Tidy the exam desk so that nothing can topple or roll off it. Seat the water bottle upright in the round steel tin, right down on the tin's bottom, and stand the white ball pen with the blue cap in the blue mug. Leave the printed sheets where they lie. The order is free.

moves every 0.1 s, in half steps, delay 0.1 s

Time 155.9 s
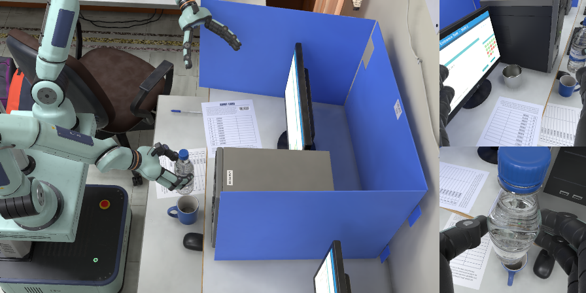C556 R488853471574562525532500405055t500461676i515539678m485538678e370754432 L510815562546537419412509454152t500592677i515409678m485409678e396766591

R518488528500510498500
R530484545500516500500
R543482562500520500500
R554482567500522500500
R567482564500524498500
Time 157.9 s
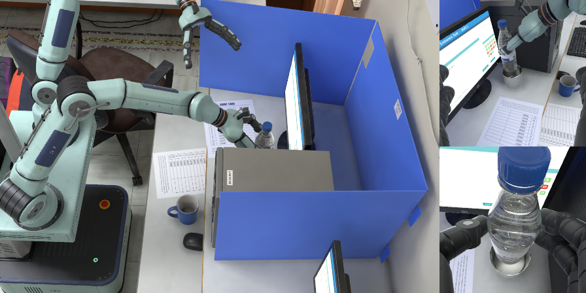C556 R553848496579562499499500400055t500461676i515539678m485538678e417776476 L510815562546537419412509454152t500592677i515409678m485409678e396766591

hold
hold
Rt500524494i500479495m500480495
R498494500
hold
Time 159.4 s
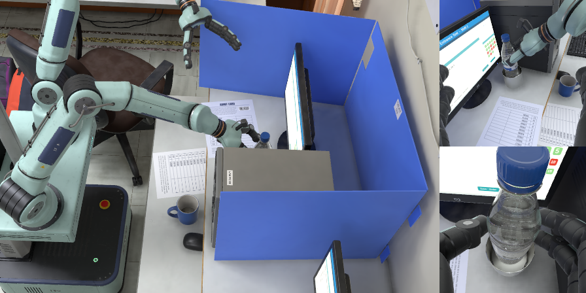C556 R553864496579561499499500400055t500461677i515538678m485538678e420780481 L510815562546537419412508454152t500592677i515409678m485409678e396766591

R498538500
R498526500
R498516500
R498514500
R498508500
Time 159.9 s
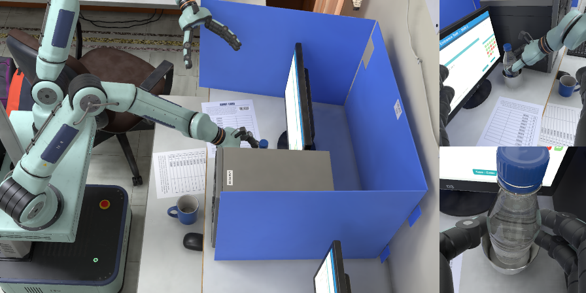C556 R553873496579561499499500400055t500461677i515538678m485538678e422785486 L510815562546537419412509454152t500592677i515409678m485409678e396767591

hold
R498500500
hold
hold
R500500500t500513497i500490498m500490498 Lt500496500i500504500m500504500
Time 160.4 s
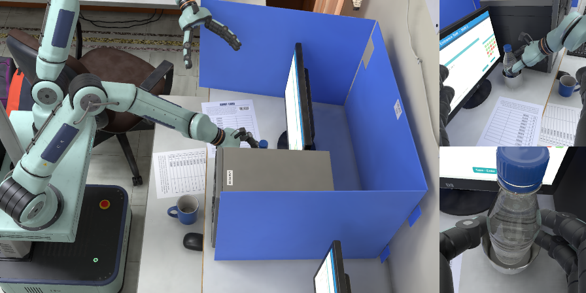C556 R553873496579561499499500400055t500461677i515538678m485538678e422786487 L510815562546537419412509454152t500592677i515409678m485409678e396767591

R500498500t500499500i500499500m500499500 Lt500493500i500507500m500507500
Ri500501500m500501500 Lt500491500i500509500m500509500
Lt500490500i500510500m500510500
Rt500501500i500501500m500501500 Lt500491500i500510500m500510500
Rt500499500i500501500m500501500 Lt500493500i500510500m500510500
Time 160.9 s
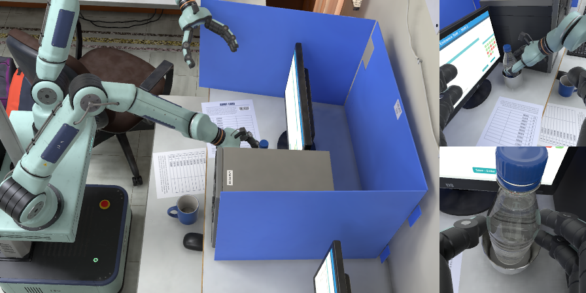C556 R553873496579561499499500400059t500458677i515540678m485540678e422786487 L510815562546537419412509454135t500580677i515422678m485422678e396767591

Rt500496500i500505500m500505500 Lt500494500i500510500m500510500
R498498500t500491500i500509500m500509500 Lt500494500i500511500m500511500
R490492499t500490500i500510500m500510500 Lt500493500i500509500m500509500
R482486498t500492500i500508500m500509500 Lt500493500i500504500m500504500
R472478500m500505500 Lt500492500i500503500m500503500
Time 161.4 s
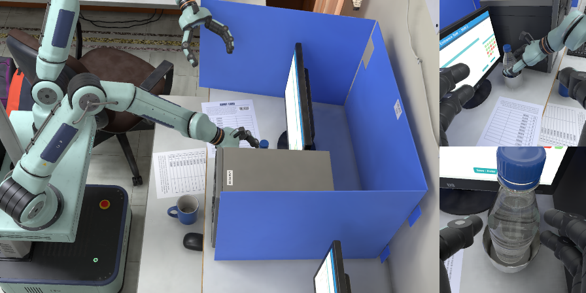C556 R552872496579561499499500400078t500449677i515549678m485549678e421785487 L510815562546537419412508454109t500569677i515437678m485437678e396767591

R464472499 Lt500501500i500503500m500503500
R450462502 Lt500490501i500513500m500513500
R442452501 Lt500500499i500501500m500501500
R440452503 Lt500498499i500497500m500497500
R446458501e448460479 Lt500501499
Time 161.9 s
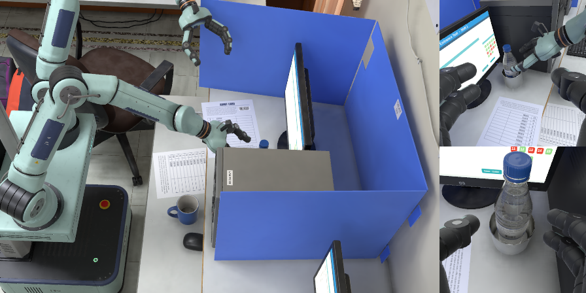C556 R540862496579561500500500400083t500446677i515552678m485552678e410777486 L510815562546537419412509454096t500562677i515444678m485444678e397767591

R458468500e462470479
R472476500e473480486
R486488501e487490493
Re496496498
hold
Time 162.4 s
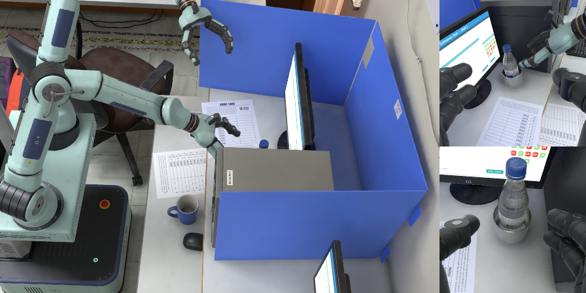C556 R531856496579561499499500400083t500446677i515552678m485552678e400770483 L510815562546537419412509454100t500562677i515440678m485440678e397766591

hold
hold
hold
hold
hold
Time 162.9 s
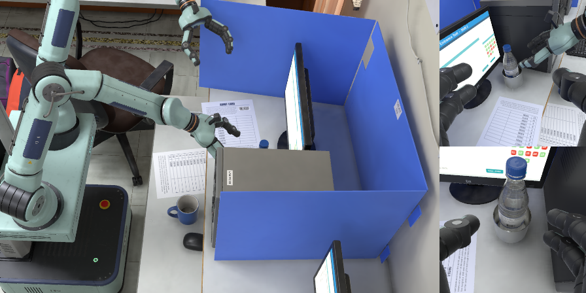C556 R532856496579561499499500400083t500446677i515552678m485552678e400770483 L510815562546537419412509454100t500562677i515440678m485440678e396766591

hold
R484498499 L492506499502504498500t500494500i500503500m500503500
R468492499 L484512497506510497500t500491500i500506500m500506500
R446486501 L474520496510516495500t500489500i500509500m500509500
R432480502 L468528493515520493500t500492500i500511500m500511500
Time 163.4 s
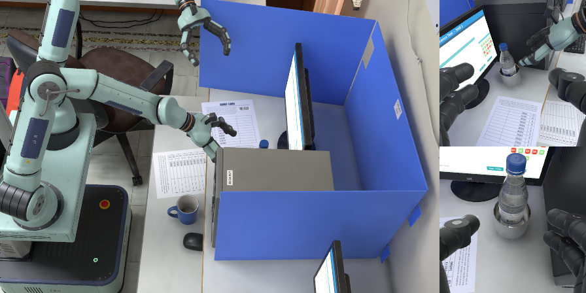C556 R527855496579561499499500400083t500446677i515552678m485552678e397769483 L508817562543539418410511458090t500555677i515443678m485443678e396766591

R412476500 L461536492517524491500t500495500i500511495m500511495
R400474493500500500500 L454540494519528490500t500494495i500512490m500512490
R395472481500494500500 L452542494521530490500t500492490i500511486m500511486
R401472467500488500500 L455542492521530490500t500490486i500510487m500510487
R412476452500486500500 L459542492521528490500t500490487i500509492m500509492
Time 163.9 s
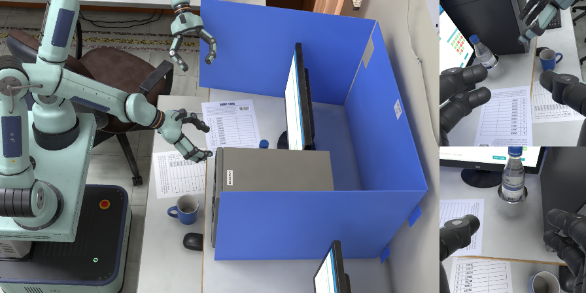C556 R503848494579561502503500400083t500446677i515552678m485552678e374762480 L496827560527549418405525483058t500543669i515463666m485463666e396767591

R423482439500484500500 L460540496519526492500t500491492i500509496m500509496
R438486432500484500500 L464540499517524491500t500494496i500509499m500509499
R454488428500484500500 L468538499517524491500t500496499i500506499m500506499
R466490427498486500500 L472536500517522493500t500496500i500505500m500505500
R475494438498488500500 L476528500512518495500t500494501
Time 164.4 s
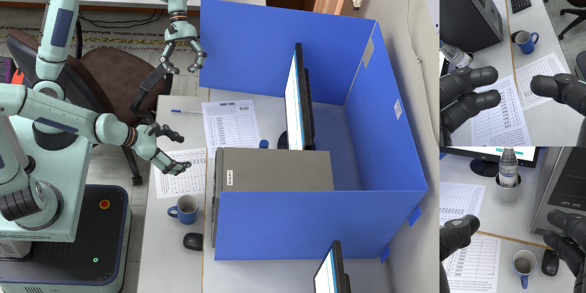C556 R486844477579560515518501402083t500446677i515552678m485552678e357756457 L486838559514561422406534510034t500531658i515475660m485475660e396766591

R486498455500492500500 L484520501508512497500t500495500
R493498467500494500500 L490514503506508497500t500496500
R495500471500496500500 L492514503506508497500t500499499i500502499m500502499
R495498471500496498500 L490512501506508499500t500496498i500505498m500505498
R495496471500496498500 L490512501506508499500t500500499i500501500m500501500
